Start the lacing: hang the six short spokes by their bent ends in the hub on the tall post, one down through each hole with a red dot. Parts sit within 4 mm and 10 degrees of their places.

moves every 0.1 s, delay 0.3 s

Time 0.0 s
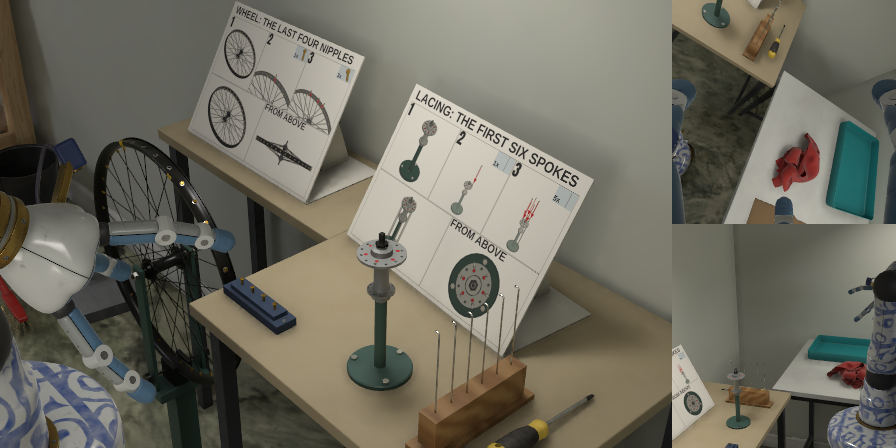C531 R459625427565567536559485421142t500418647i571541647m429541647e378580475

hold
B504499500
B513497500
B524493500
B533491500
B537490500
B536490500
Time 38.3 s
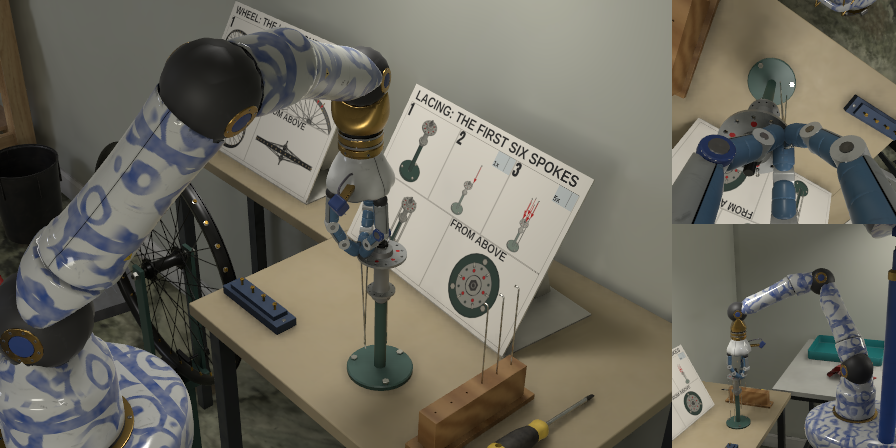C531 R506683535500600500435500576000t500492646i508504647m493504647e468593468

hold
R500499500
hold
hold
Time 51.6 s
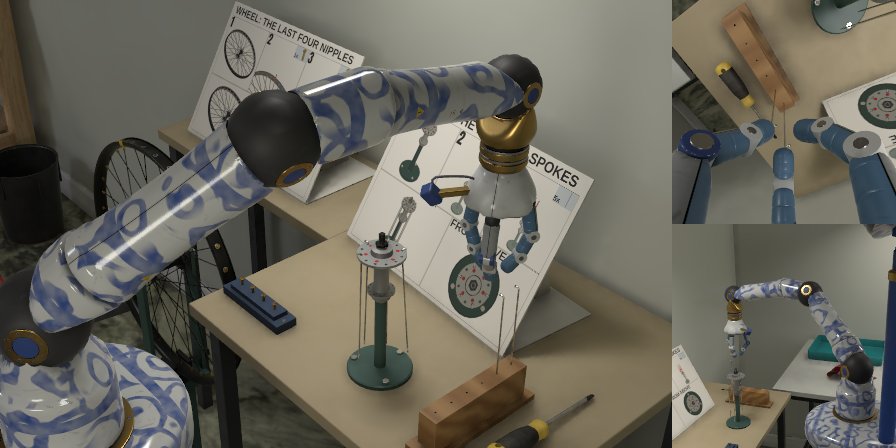C531 R550680516499600500535500594019t500482646i515509647m485508647e483608471

R500513500
hold
hold
hold
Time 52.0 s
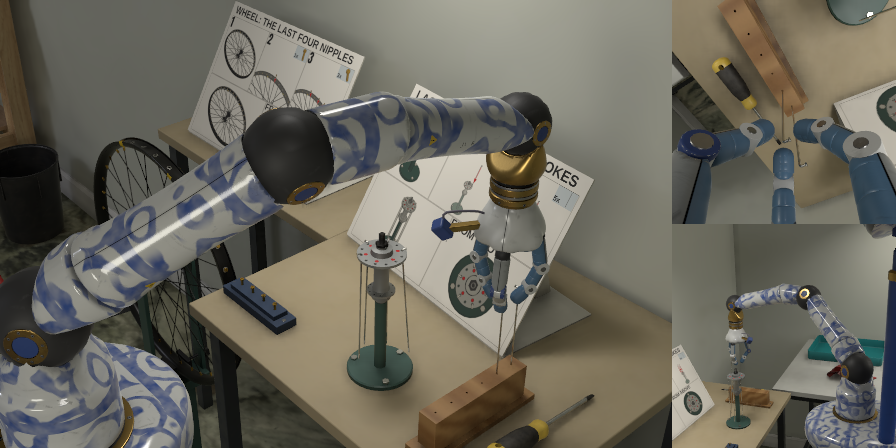C531 R552690515500600500534500594019t500482646i515509647m485508647e486612470

hold
hold
R500500499t500502500i497498499m503499499
R501500499t500505500i495497499m505497499
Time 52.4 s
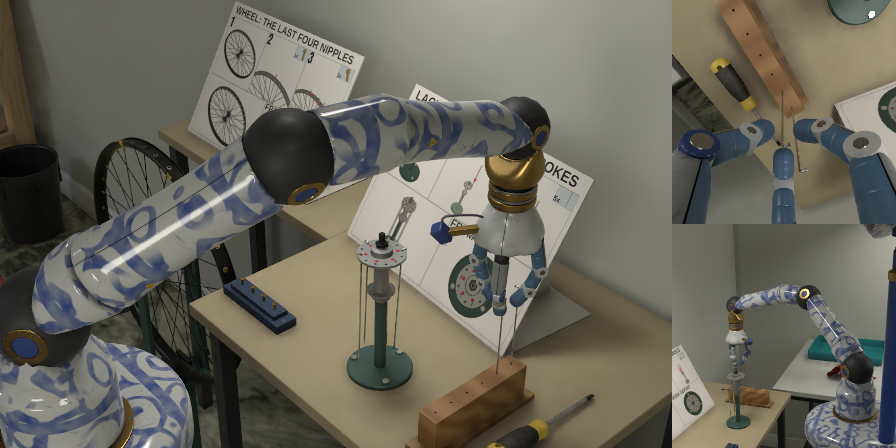C531 R552691515500600500534500594019t500482646i515509647m485508647e486612470

R501500499i495497500m505497500
Rt500505500i496498500m504498500
Rt500505500i496497500m504498500
Rt500505500i496497500m505498500
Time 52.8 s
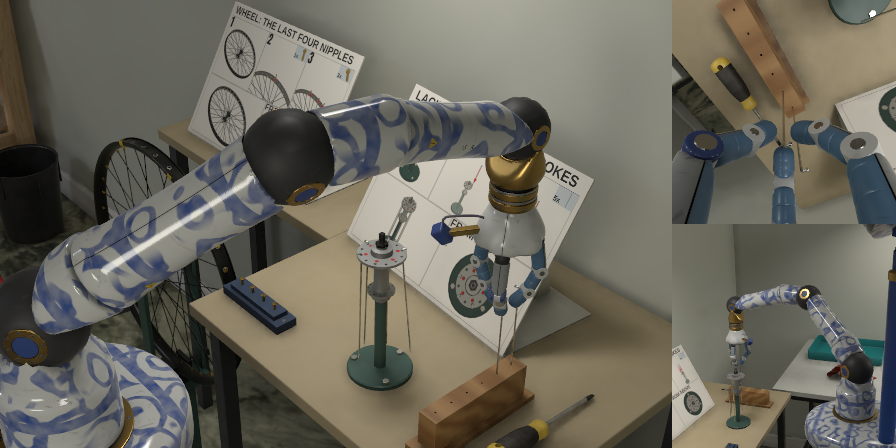C531 R552691514500600500534500594012t500486646i512507646m488507646e486612469

Rt500505500i496497500m504498500
Rt500505500i495498500m504497500
Rt500501499i498499498m501499498
Ri499499498m501499498
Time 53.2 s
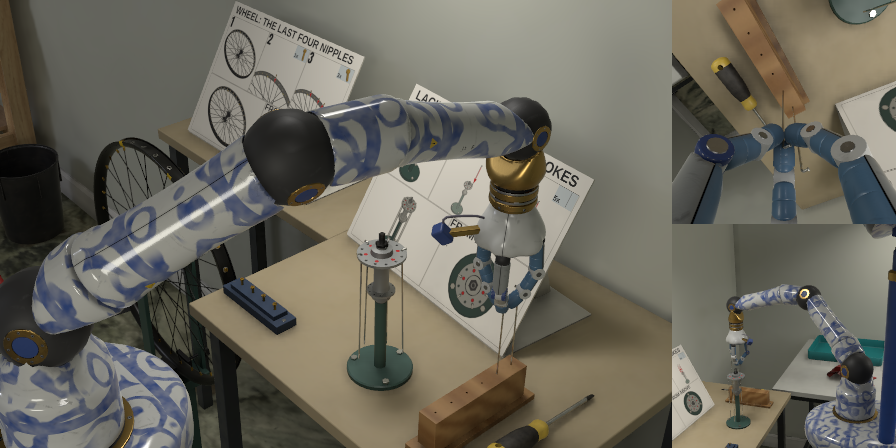C531 R552691514500600500534500594003t500491647i508504647m492505647e486612469

hold
hold
Ri499500500
hold
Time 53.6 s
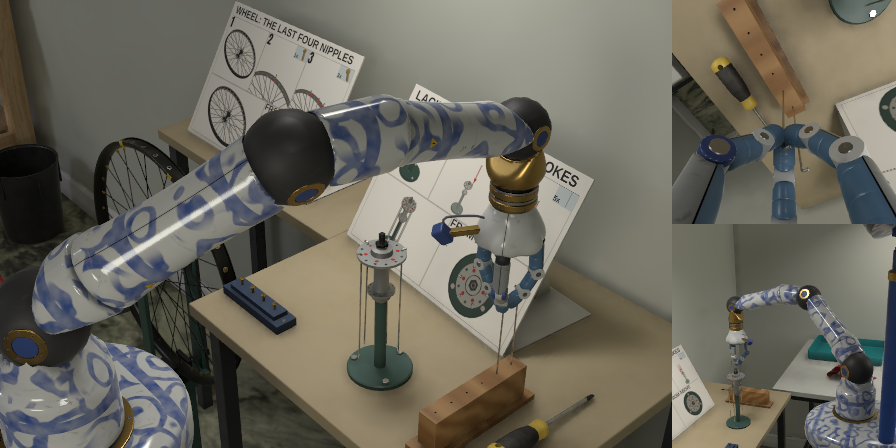C531 R552691514500600500534500594000t500492646i507504646m492505646e486612469

R500499500
R500496500
R499493500
R499486500500499500500
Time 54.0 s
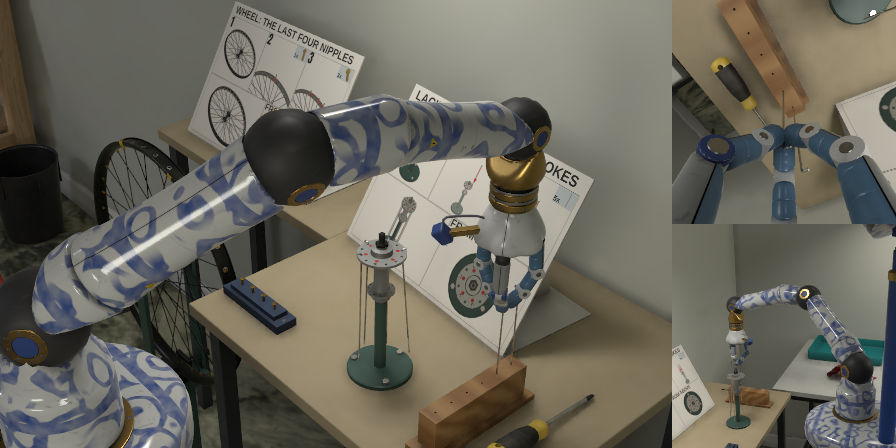C531 R552691514500600500534500594001t500492646i507504647m493504646e486612469

R500478500500497500500
R500468500500493500500
R499461500500487500500
R496455501500479500500
